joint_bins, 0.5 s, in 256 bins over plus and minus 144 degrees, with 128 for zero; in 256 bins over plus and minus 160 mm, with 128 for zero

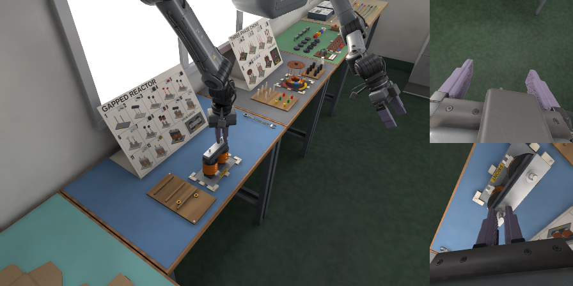R joints -9 102 -61 131 -22 -27 -37, 127 -434 134, 0 0 -100, -60 -80 0, 15. L joints 34 15 -69 94 19 -75 51, 563 -1 209, 71 0 -71, 0 -100 0, 94. Torso joints 578. Base. Camera 647 -1016 799, -52 54 -66, 73 68 -1

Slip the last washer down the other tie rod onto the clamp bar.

128 128 128 128 128 128 128 82 128 128 128 128 128 128 128 255 128 128 128 128
